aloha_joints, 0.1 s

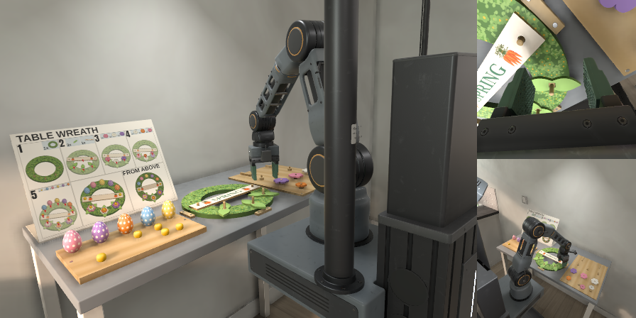R joints 13 13 121 0 46 16, 420 -83 61, -1 0 -100, -48 -88 0, 62. Torso joints 454. Base. Camera -385 625 347, 78 -58 -21, -61 -79 -6
[0.228, 0.222, 2.119, 0.004, 0.809, 0.274, 0.66, 0.454, 0.000, 0.000, 0.000]

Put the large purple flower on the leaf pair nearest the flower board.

[0.337, 0.294, 2.026, -0.009, 0.824, 0.135, 0.66, 0.454, 0.000, 0.000, 0.000]
